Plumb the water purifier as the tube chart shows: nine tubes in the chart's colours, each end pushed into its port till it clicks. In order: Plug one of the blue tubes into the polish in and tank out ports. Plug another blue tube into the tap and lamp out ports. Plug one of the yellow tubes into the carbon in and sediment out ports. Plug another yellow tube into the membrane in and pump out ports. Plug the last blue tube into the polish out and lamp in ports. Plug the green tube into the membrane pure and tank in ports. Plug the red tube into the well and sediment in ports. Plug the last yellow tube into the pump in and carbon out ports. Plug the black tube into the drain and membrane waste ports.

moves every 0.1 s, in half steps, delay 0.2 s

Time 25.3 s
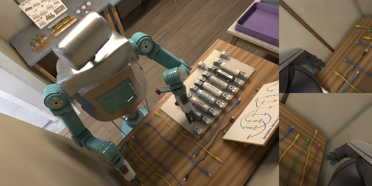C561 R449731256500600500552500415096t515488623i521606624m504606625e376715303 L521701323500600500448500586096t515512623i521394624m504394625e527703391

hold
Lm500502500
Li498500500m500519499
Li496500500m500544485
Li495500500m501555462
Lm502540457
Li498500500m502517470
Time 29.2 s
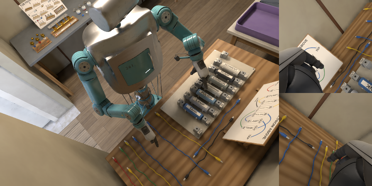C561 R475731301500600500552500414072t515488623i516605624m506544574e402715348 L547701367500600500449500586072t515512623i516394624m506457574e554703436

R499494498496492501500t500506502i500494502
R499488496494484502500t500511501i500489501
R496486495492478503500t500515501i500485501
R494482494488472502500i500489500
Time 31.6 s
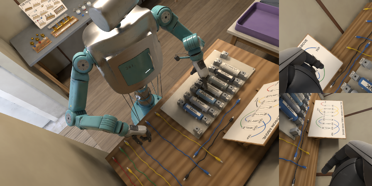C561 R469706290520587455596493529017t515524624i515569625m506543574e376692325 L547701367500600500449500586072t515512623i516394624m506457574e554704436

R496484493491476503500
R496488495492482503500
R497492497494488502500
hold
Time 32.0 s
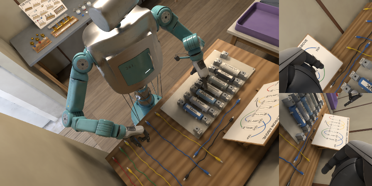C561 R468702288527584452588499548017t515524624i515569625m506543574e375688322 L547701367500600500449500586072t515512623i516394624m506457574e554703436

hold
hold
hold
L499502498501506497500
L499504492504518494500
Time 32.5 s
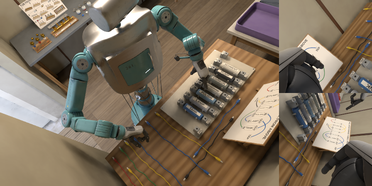C561 R468702288528583452586500551017t515524624i515569625m506543574e375687321 L547701367500600500449500586072t515512623i516394624m506457574e554703436

L500506487506530494500e506494498
L500508481508542491500e506494498
L501510477508552487500e509492497
L500510475507560483500e514488497
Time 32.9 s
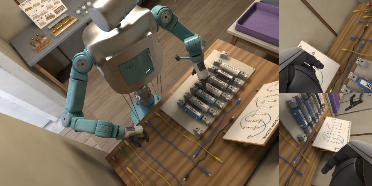C561 R468702288528583452586500551017t515524624i515569625m506543574e375687321 L547702366504600503463499593072t515512623i515394624m506457574e555703436

L501510470505566484500e515486499
L504508467501570483500e515484499
L505508465496572482500e515484501
L506506462492570482500e515484501
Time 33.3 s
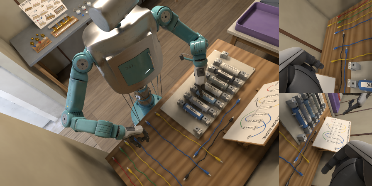C561 R468702288528583452586500551017t515524624i515569625m506543574e375687321 L548704359518598503508496600072t515512623i515394624m506457574e557700435

L508502461488568483500
L511500463484562482500
L513498464482556483500
L514494466480548484500e513484502
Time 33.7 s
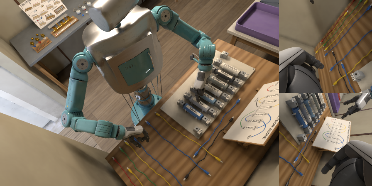C561 R468702288528583452586500551017t515524624i515569625m506543574e375687321 L550704350528595484556497583072t515512623i515394624m506457574e561696435

L513492468478540486500e513486502
L512492473482532489500e511488501
L510494480484524491500e506492500
L508494485489516493500e504494501
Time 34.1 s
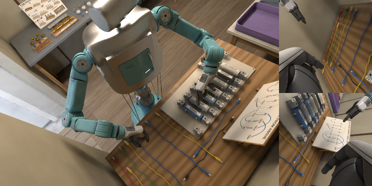C561 R468702288528583452586500551017t515524624i515569625m506543574e375687321 L553703342529587461580500560072t515512623i515394624m506457574e564693435

L504496492494508496500
L503498497497502499500
L500500500
hold
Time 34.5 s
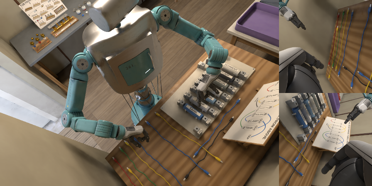C561 R468702288528583452586500551017t515524624i515569625m506543574e375687321 L554702339529583452586500551072t515512623i515394624m506457574e565692435

hold
L500502500
R500510500e498508501 L500510500e506502504
R500524500e497518497 L500522500e513510506
R500538500e494530494 L500536500e515522506
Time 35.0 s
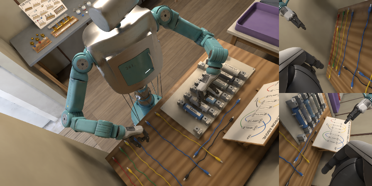C561 R468702288528583452586500551017t515524624i515569625m506543574e375687321 L554702339529583452586500551072t515512623i515394624m506457574e565692435

R501546497e494536494 L500548500e513532506
R501556497e493540498 L502556499e509536508
R500550500e495540497 L500552500e508536506
R498546501e494540496 L500546500e509536503
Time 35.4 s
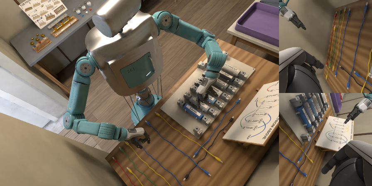C561 R468711288528583452586500551017t515524624i515569625m506543574e373692320 L554711339529583452586500551072t515512623i515394624m506457574e567696437

R500544500e496540495 L500544500e509536501
R502542499e496538495 L500542500e509536501
R500540500e496538495 L500542500e509536501
R500540500e496538495 L500542500e508536499
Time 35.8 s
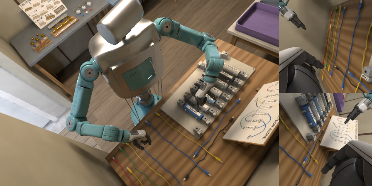C561 R468720288528583452586500551017t515524624i515569625m506543574e372701319 L554720339529583452586500551072t515512623i515394624m506457574e569704438

R500540500e496536495 L500540500e508534499
R500540500e496534493 L500538500e511530501
R498532501e495532491 L500530500e513528500
R500518500e497524491 L500518500e512520498
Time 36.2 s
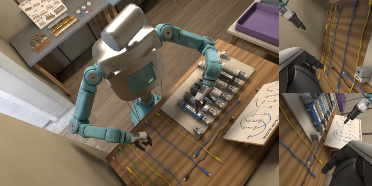C561 R468730288528583452586500551017t515524624i515569625m506543574e372709318 L554730339529583452586500551072t515512623i515394624m506457574e571712438

R500504500 Le508506499
hold
hold
hold
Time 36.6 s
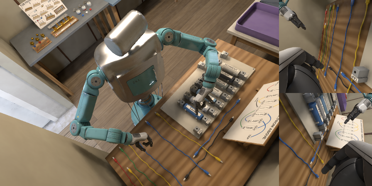C561 R468733288528583452586500551017t515524624i515569625m506543574e371714316 L554733339529583452586500551072t515512623i515394624m506457574e573716438

L500502500
R503504501500498500500 L501504502t500496501i500504501
R506504506501496502500 L504508507t500490502i500509502
R513508513502494506500 L508514512503500501500t500489501i500512501
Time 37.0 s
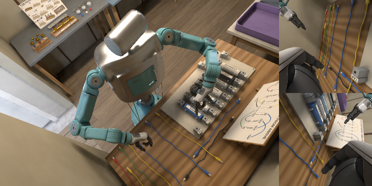C561 R468733288528583452586500551017t515524624i515569625m506543574e371714317 L554733339529583452586500551072t515512623i515394624m506457574e573716438

R521512518504490511500 L509518516t500487500i500513500
R532516525506486517500 L512520517503500501500t500490500i500511500
R539520534507482521500 L511518515503500501500t500489500i500512500
R542522539508478523500 L508514510503500501500t500488500i500512500
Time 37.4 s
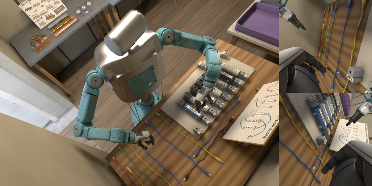C561 R471736291526585455582504556017t515524624i515569625m506543574e375715315 L556737342528584453586500551049t515498625i516410625m506457574e573716441

R544524538508478523500 L504508505503500501500t500489500i500512500
R542522537506480523500 Lt500490500i500511500
R539520534504482520500 Lt500491500i500505500
R530516526505486515500 Lt500501500i500502500
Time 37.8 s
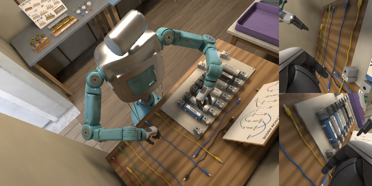C561 R480741299517591463571514569017t515524624i515569625m506543574e390716310 L557739344527585455586500551029t515484625i516425626m506457574e573715444

R518512517503490509500 Lt501489498i501514497m500500498
R512506511502494506500 Lt500497500i500502500m499500500
Lt500490498i500507498m500500499
Lt499501500i499494501m500500501
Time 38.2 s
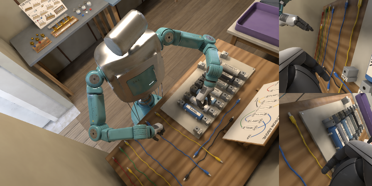C561 R485744304512594467563519575017t515524624i515569625m506543574e401716309 L557739344527585455586500551020t516479624i516432625m506457574e573715444

Li499496501
hold
hold
hold
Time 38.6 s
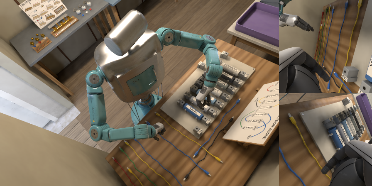C561 R486744305511594467562519576017t515524624i515569625m506543574e403716309 L557739344527585455586500551015t515474624i515432625m506457574e573715444

B493499494
B479498483
B465498472
B459497467
B463497471
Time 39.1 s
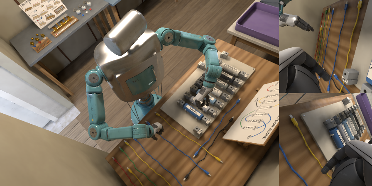C561 R482744306510594467564519575017t515524624i515569625m506543574e398716313 L554740344526585454587500549017t515476624i515431626m506457574e571715444

B477498482
hold
hold
hold
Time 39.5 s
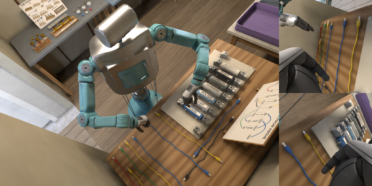C561 R463744318508594466570519569017t515524624i515569625m506543574e380716331 L537739350523585452591500542017t515476624i515431626m506457574e565715446

hold
hold
hold
hold
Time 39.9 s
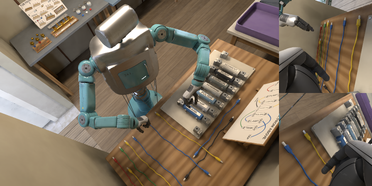C561 R464744317507594466570519569017t515524624i515569625m506543574e381716330 L538739349522585452591500542017t515476624i515431626m506457574e565715446

R499508504503500501500
R497516511507500502500
R497530522514500504500
R493544530520500504500
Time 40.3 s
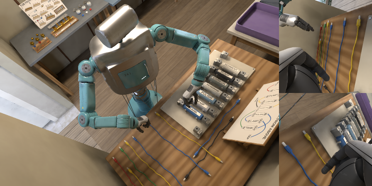C561 R463745318507594467570519569017t515524624i515569625m506543574e381716330 L538739349522585452591500542017t515476624i515431626m506457574e565715446

R492556539527500506500
R491564543530500507500
R492560540527500506500
R494552534523500505500
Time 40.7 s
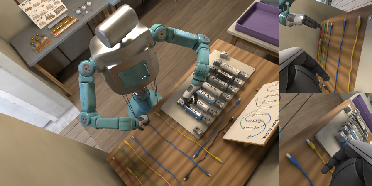C561 R462752323505597478569513571017t515524624i515569625m506543574e380721333 L538739349522585452591500542017t515476624i515431626m506457574e565715446

R496536525516500503500
R497522516509500501500
R498510507504500501500
hold
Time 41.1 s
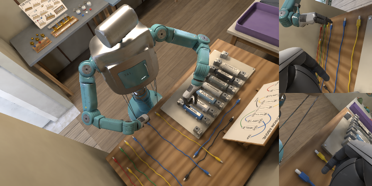C561 R461765332500600498569501573017t515524624i515569625m506543574e381726337 L538739349522585452591500542017t515476624i515431626m506457574e565715446

hold
R500500500
R500502500
R501508504
R504518507
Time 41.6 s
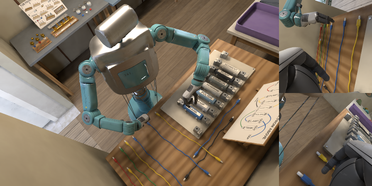C561 R460766334500600500569500573017t515524624i515569625m506543574e380726337 L538739349522585452591500542017t515476624i515431626m506457574e565715446

R508532510
R511544513
R511548515
R509548514
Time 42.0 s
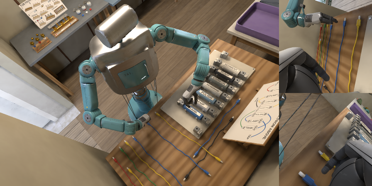C561 R461770335500600500569500572017t515524624i515569625m506543574e381728339 L538739349522585452591500542017t515476624i515431626m506457574e565715446

R505544509500500500500
R503538503
R502526499
R500514500
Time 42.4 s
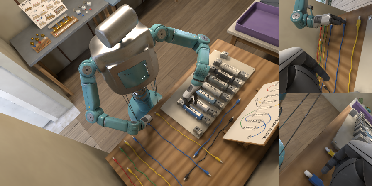C561 R463781338500600500569500572017t515524624i515569625m506543574e383731342 L538739349522585452591500542017t515476624i515431626m506457574e565715446

R498506501
hold
R500502500
hold
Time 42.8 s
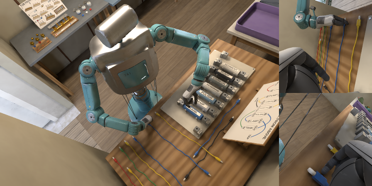C561 R463784338500600500569500572017t515524624i515569625m506543574e383732343 L538739349522585452591500542017t515476624i515431626m506457574e565715446

Rt500502500i500498500
Rt500505500i500496500
R498504501
R498504501t500504500i500495500
Rt500504500i500495500
Ri500494500
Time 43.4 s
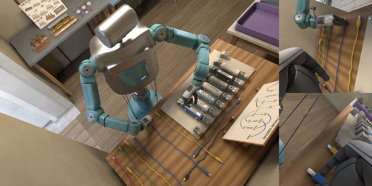C561 R464784338500600500569500572012t515529624i515567625m506543574e383733343 L538739349522585452591500542017t515476624i515431626m506457574e565715446

Rt500503500i501493499
Rt500504500i501492499
hold
Rt500499500i500498500
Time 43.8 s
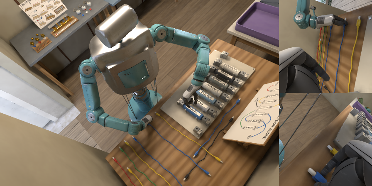C561 R464784338501600500569499572006t515532624i515563626m506543574e383733343 L538739349522585452591500542017t515476624i515431626m506457574e565715446

Rt501505498i501493498m500500499
R497498499t501512496i502487496m500500497
R497488499t502516495i503483494
R499466498497500499500t501515495m500500497
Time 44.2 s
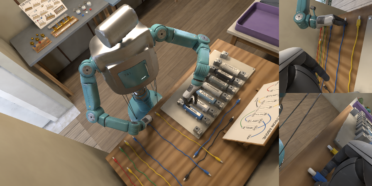C561 R463784338500600500569500572004t515534624i516561625m506543574e383733343 L538739349522585452591500542017t515476624i515431626m506457574e565715446

R501446497497498497500t501516495m500500497
R501426497493498492500m500500497
R499410496489496485500m500500497
R498400494484496478500
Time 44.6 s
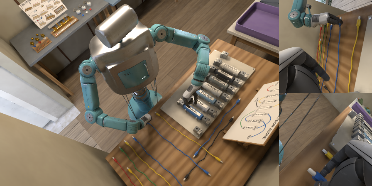C561 R463775337502600498568500573002t515534624i516559625m506544570e382731341 L538739349522585452591500542017t515476624i515431626m506457574e565715446

R498394494481494475500i502484494m500500497
R500392494478494472500
R501392491478494472500t502516494m500500497
R501392489478494472500
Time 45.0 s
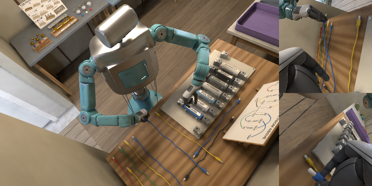C561 R464753336519597485566499575002t515534624i516559625m506544566e376726338 L538739349522585452591500542017t515476624i515431626m506457574e565715446

R498390488477494470500
R500390487477494470500t502516495m500501498
R500392487477494470500
R500392487477492470500
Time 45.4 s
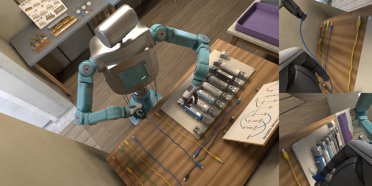C561 R464729333540587470562498578002t515535624i516559625m506544564e371720335 L538739349522585452591500542017t515476624i515431626m506457574e565715446

R502392487478494472500
R503396482478494472500 L497502497
R504406480478494472500 L491506491498500501500
R503430478482496477500 L481512481497498503500
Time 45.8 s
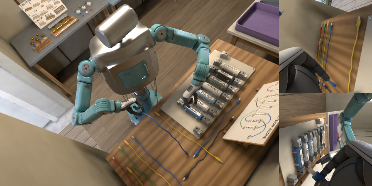C561 R465704330559570459558499582003t515534624i516559625m506545563e369713331 L538739349522585452591500542017t515476624i515431626m506457574e565715446

R504456480486496484500 L473516471495496504500
R504484486492498490500 L464522461493496504500
R502506493496500495500 L458526455491496505500
R501522497 L455528454492496507500
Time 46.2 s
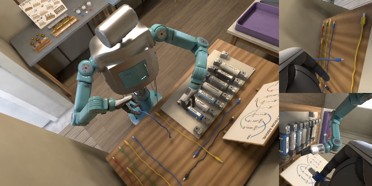C561 R466691325570554454555500584003t515534624i516559625m506545562e370710329 L534742344521584450590503544017t515476624i515431626m506457574e563719443

R502528499 L455530454492496507500
R507532496 L460534456489496506500
R510536492 L464540461489494506500
R518542490 L468550468491494505500
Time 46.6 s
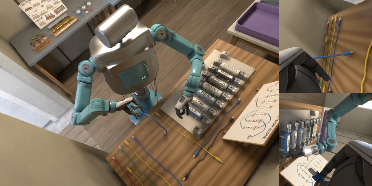C561 R467695325571553453555500583003t515534624i516559625m506545562e369713331 L524748333519582446588510546017t515476624i515431626m506457574e556726436

R521546487 L472556473491496505500
R521546487 L478554478491496505500
R519540487 L482548483493496504500
R514528491 L488536489495498504500
